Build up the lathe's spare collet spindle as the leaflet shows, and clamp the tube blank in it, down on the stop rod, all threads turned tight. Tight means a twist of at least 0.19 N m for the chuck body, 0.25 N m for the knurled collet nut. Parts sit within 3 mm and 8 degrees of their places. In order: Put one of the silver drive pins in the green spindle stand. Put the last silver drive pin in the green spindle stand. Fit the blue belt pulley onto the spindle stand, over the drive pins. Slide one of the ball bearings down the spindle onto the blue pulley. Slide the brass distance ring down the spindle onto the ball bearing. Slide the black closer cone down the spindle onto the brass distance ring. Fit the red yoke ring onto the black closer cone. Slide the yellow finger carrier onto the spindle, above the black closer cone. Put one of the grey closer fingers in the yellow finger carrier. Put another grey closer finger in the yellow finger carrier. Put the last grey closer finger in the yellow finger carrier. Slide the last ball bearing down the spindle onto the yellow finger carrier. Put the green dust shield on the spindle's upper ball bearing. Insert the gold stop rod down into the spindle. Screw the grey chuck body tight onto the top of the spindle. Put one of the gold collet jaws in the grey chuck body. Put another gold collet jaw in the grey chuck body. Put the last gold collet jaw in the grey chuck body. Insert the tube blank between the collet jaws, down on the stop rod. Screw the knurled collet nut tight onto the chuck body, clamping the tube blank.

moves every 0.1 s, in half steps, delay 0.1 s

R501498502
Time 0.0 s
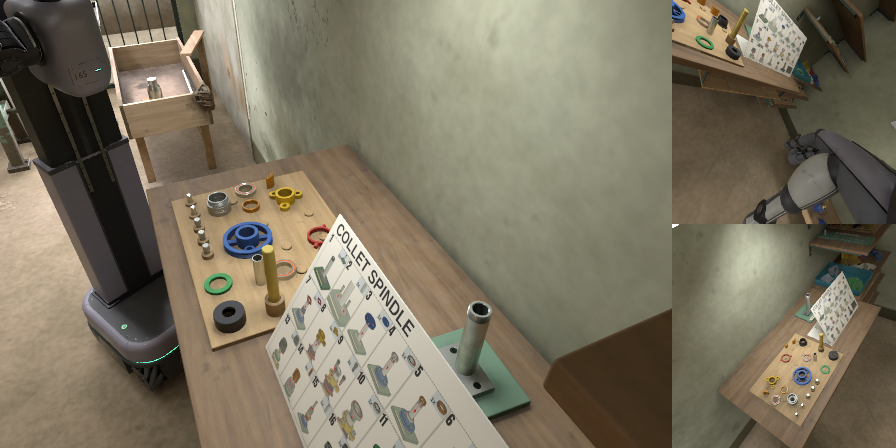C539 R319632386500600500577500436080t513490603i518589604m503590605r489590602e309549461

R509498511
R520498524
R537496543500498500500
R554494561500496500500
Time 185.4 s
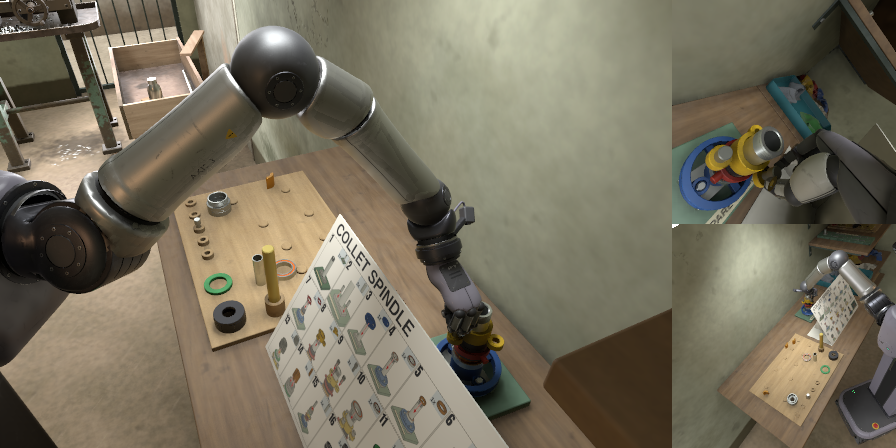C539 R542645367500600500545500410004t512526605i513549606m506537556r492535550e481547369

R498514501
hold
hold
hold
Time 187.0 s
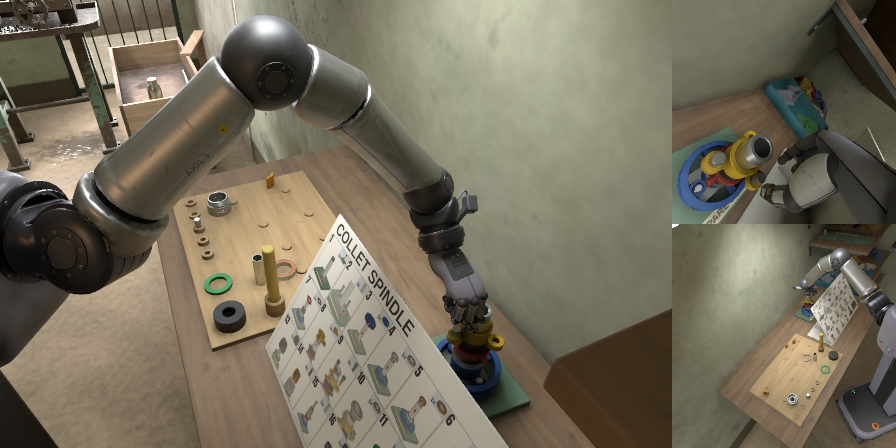C539 R542637367500600500545500410018t512518605i512561606m505537561r492534554e479544368

R496380500e446450502
R498386501
R498418501
R498454501
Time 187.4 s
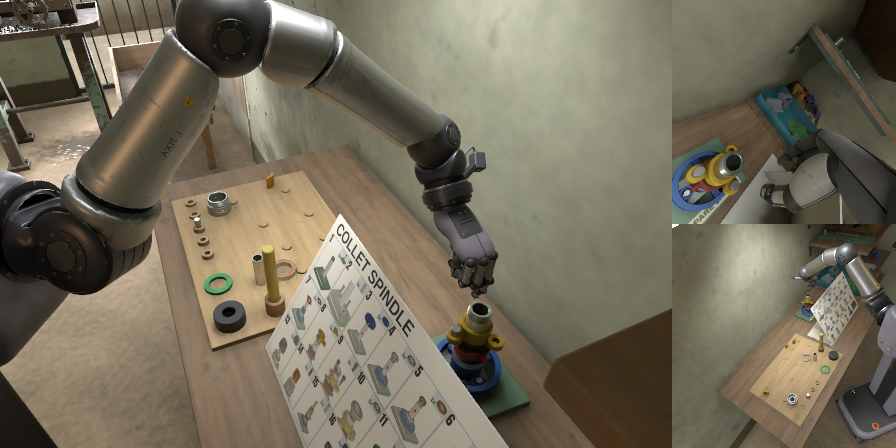C539 R542619367500600500545500411017t512518605i512560606m506537562r492534555e470535368

hold
hold
R498498501
hold
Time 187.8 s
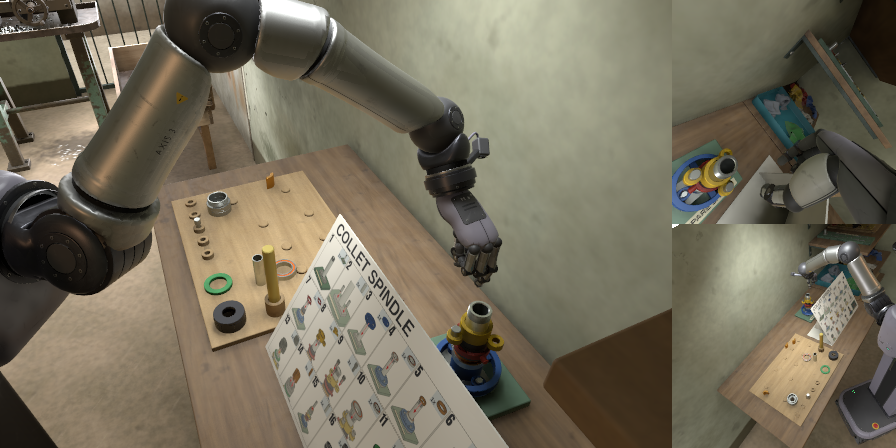C539 R542615367500600500545500410017t512518605i512560606m506537562r492534555e468533367

R496498502499498498500
R498500514497492499500
R496502539497480499500
R494506570496464500500
R488510606494448501500
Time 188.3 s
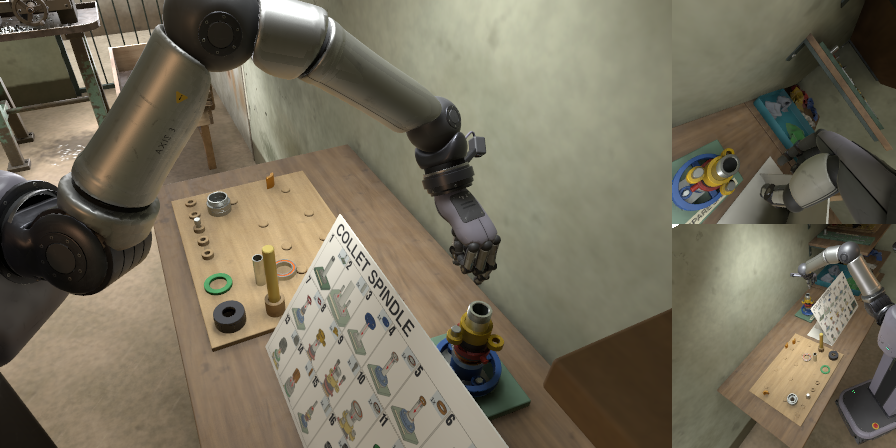C539 R542615369500600499548499412017t512518605i512560606m506537562r492534555e468533368

R478516641492430501500
R460522676492414501500
R436528704490398502500e483504545
R406532726490386502500e480506548
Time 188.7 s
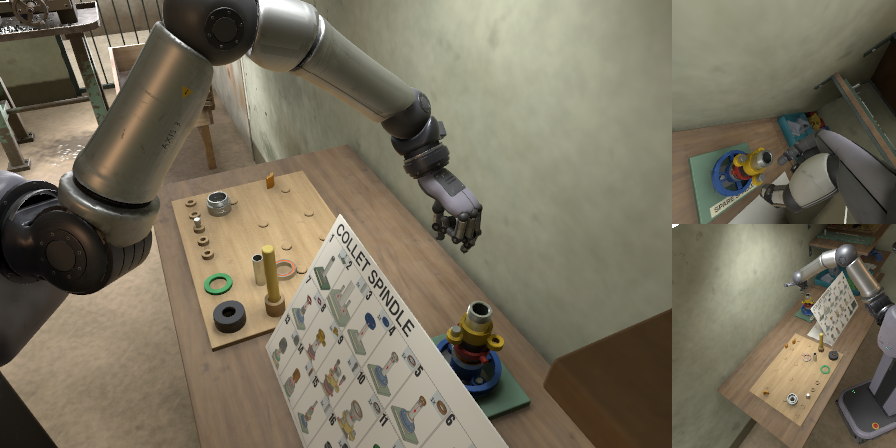C539 R540618389500600495575496434017t512518605i512560606m506537562r492534555e466534373

R369540740491374504500e477508552
R330544747491366504500e472510554
R289548739494360507500e471514557
R253548722495358509500e470516555
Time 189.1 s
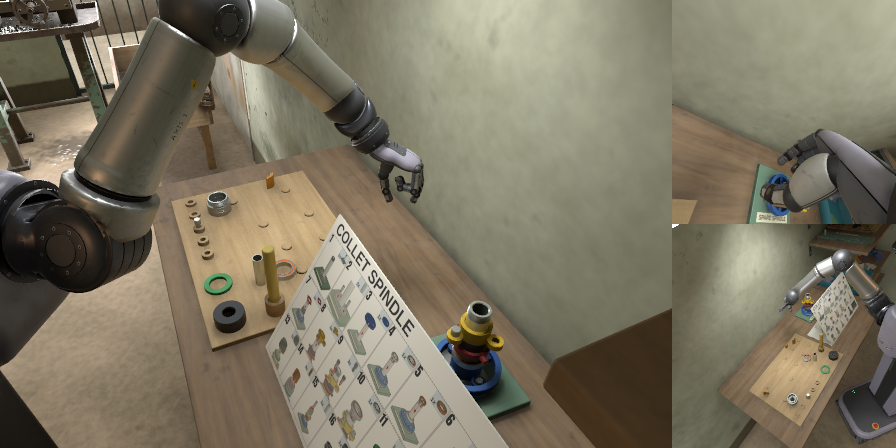C539 R522624426504599490600496495017t512518605i512560606m506537562r492534555e462535382

R224546691498358510500e469516553
R205542654500362511500e469518549
R199534615503368512500e471516543
R206524578504378514500e473516538
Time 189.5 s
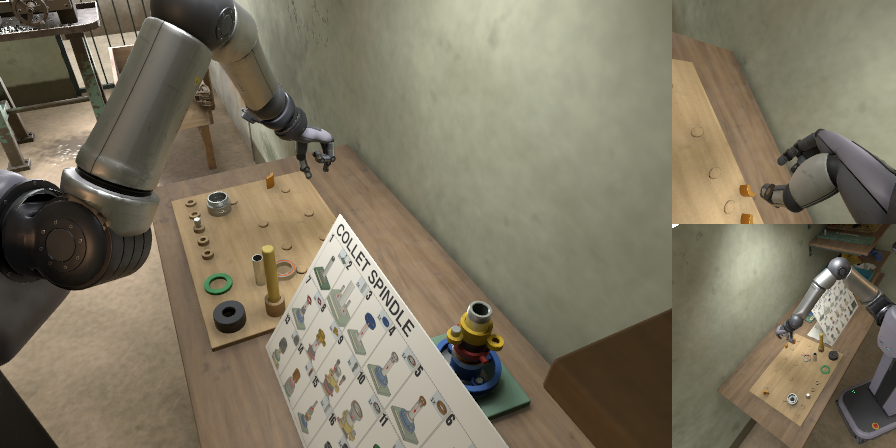C539 R481632460507599491574501567017t512518605i512560606m506537562r492534555e457537391

R229514544507390515500e476516535
R261506519507404515500e480514529
R301500501506422513500e484512523
R347496491505440511500e489510516
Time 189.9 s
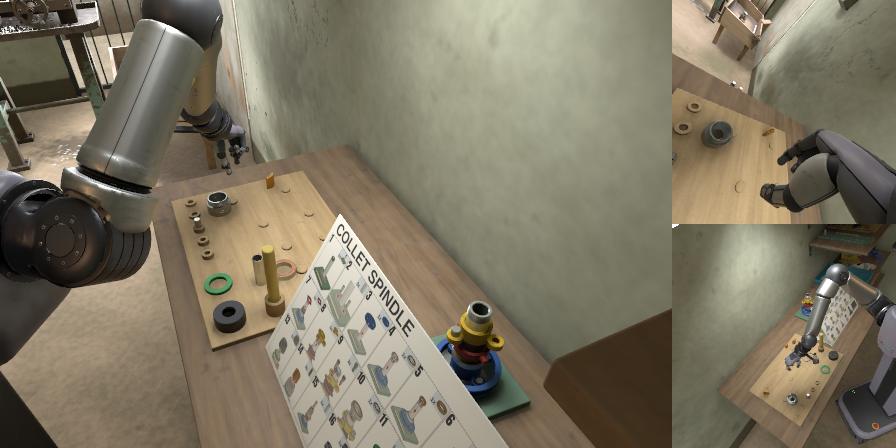C539 R437636470505600497519502598017t512518605i512560606m506537562r492534555e452540398

R397494491503460507500e493508510
R444496492502478505500e498504505
hold
hold
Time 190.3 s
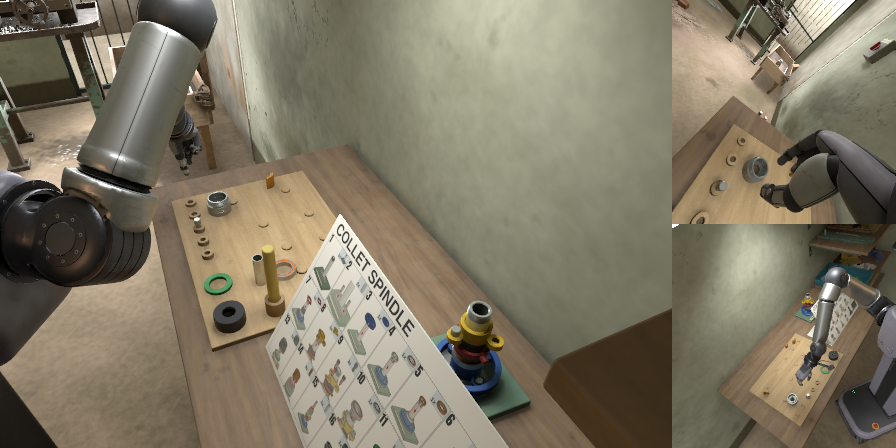C539 R416635469501600500491500600017t512518605i512560606m506537562r492534555e450541400

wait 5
R499498498
hold
hold
R499506498500494500500
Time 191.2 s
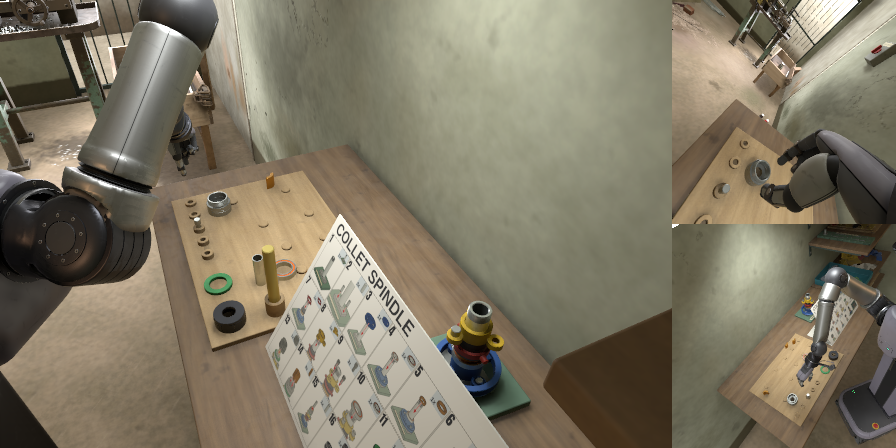C539 R416635469500600500490500600017t512518605i512560606m506537562r492534555e450541400

R499514498500488500500
R499530498500480500500
R498544501500474500500
R498568501500470500500
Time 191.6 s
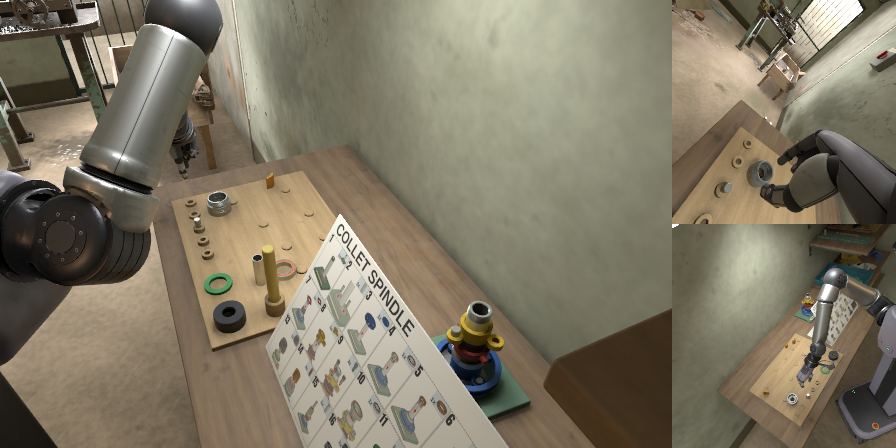C539 R416638469500600500483500599017t512518605i512560606m506537562r492534555e452543401

R498586501502470499500
R499592498502476499500
R499586498502482499500
R499566498
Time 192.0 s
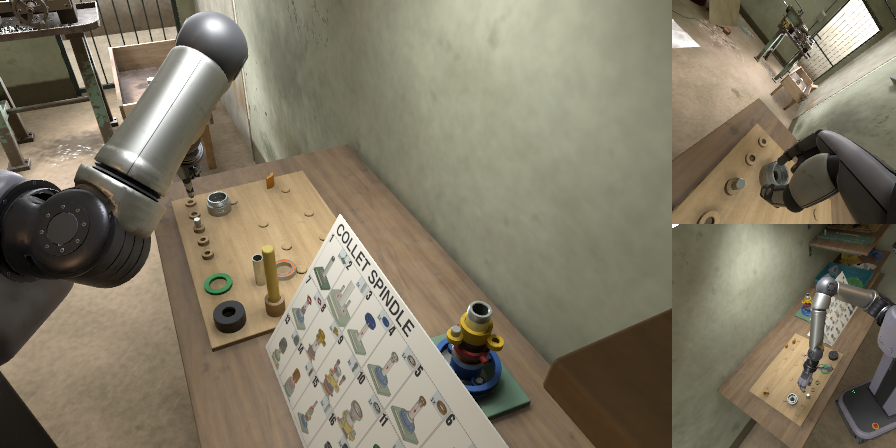C539 R416651469500600500468500595017t512518605i512560606m506537562r492534555e457553406

R499548498
R497526499
hold
hold
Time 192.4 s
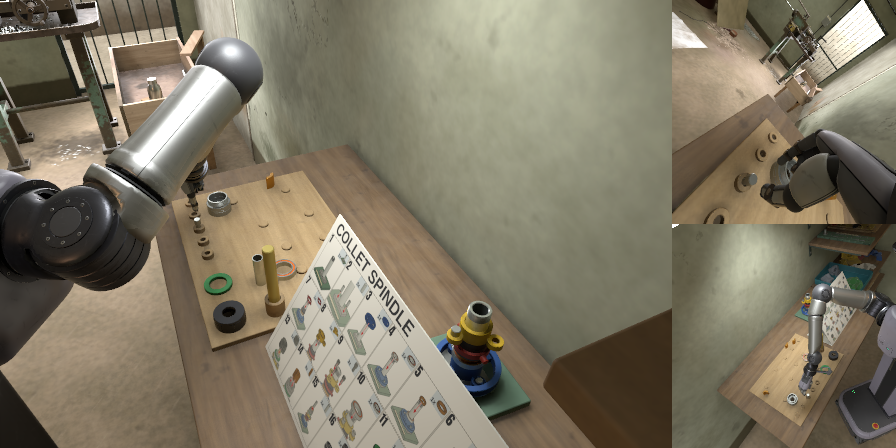C539 R416659469500600500465500594017t512518605i512560606m506537562r492534555e461562409

hold
hold
R499522498498500501500
R497546499e514548511
R497560499
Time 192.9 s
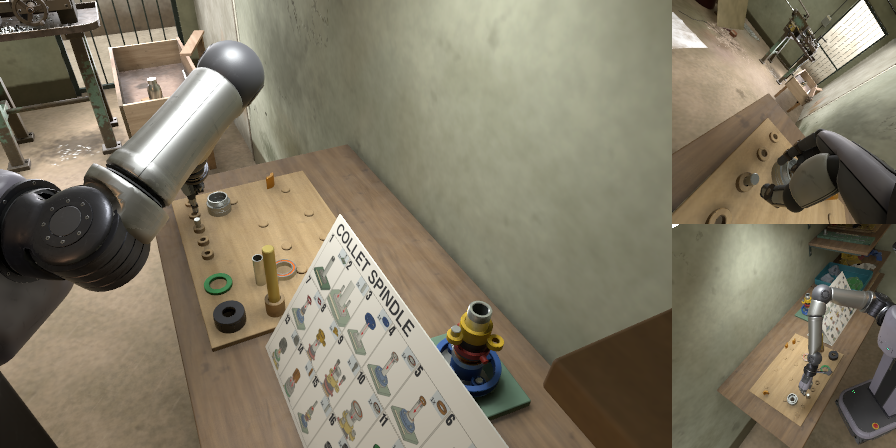C539 R416661469500600500465500594017t512518605i512560606m506537562r492534555e461563409

R498560501
R500548500
R499534498
R499520498
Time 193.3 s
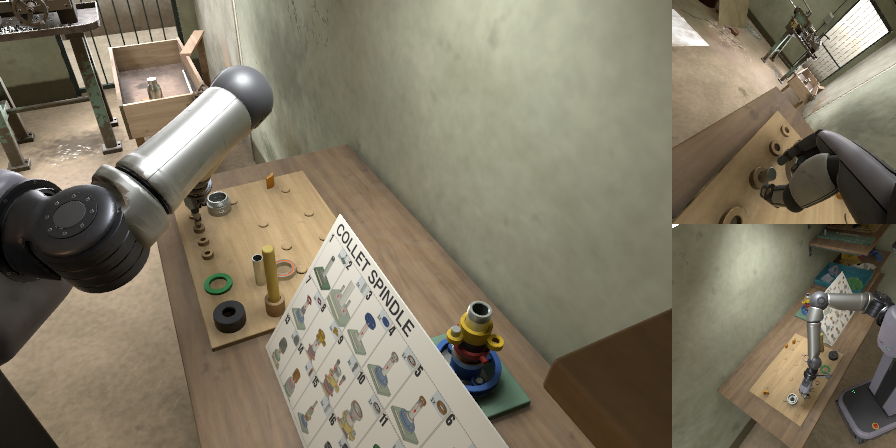C539 R416670469500600499465501594017t512518605i512560606m506537562r492534555e463572412

hold
hold
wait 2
Rt500506500i500492500
R497498497
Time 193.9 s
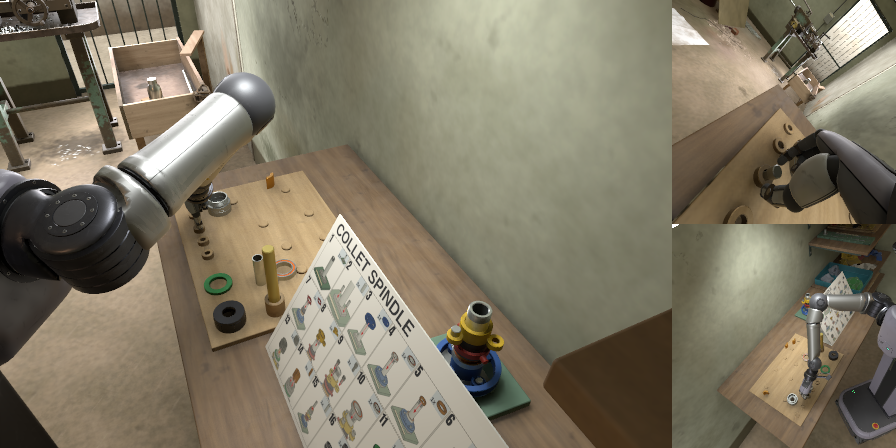C539 R416672469500600500465500594017t512518605i512560606m506537562r492534555e464575412

Ri501492500
Rt500505500i501492500
Rt500505500i501492500
Rt500505500i501492499
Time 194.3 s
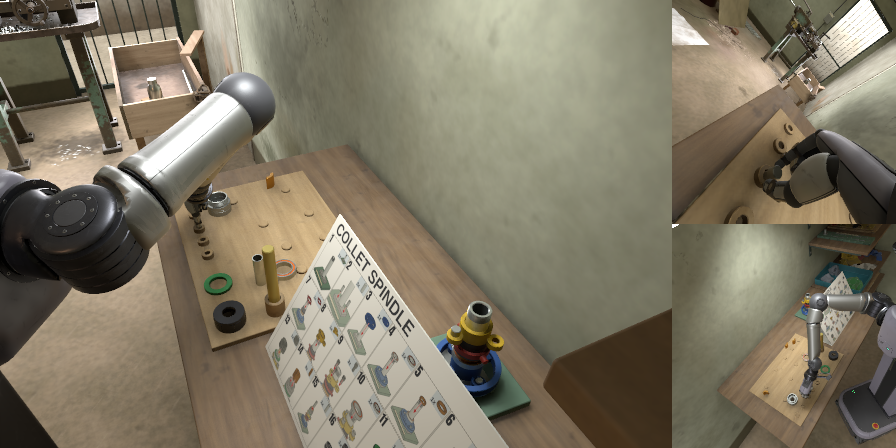C539 R416672469500600500465500594007t512524605i513551606m506537562r492534555e464575412

Rt501503499i501494498
R497500499t501508497i502491496m500500499r500500499
Rt501510497i502490496m500500497r500500497
hold
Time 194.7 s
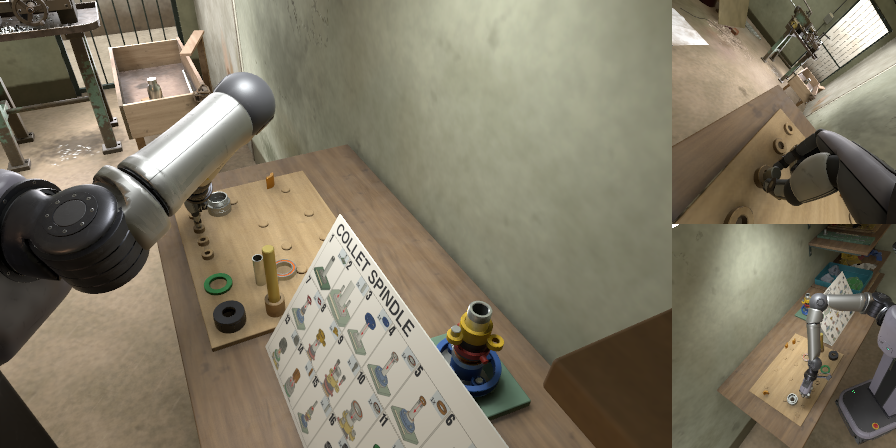C539 R416672469500600500465500594005t512525605i513548606m506537562r492534555e464575412

Rm500500497
Rm500500497r500500498
Rr500500498
hold
Rm500500497r500500498
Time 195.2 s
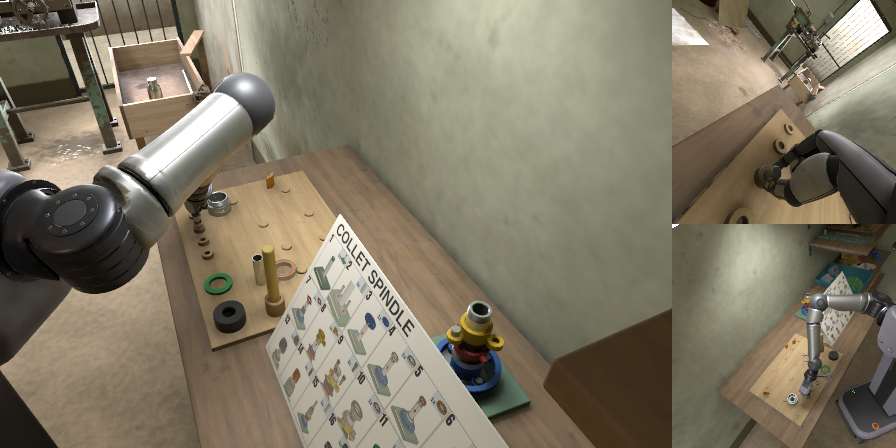C539 R416672469500600500465500594004t512526605i514548606m506537557r492534551e464575412

hold
hold
Rt502509497m500500498r500501498
hold
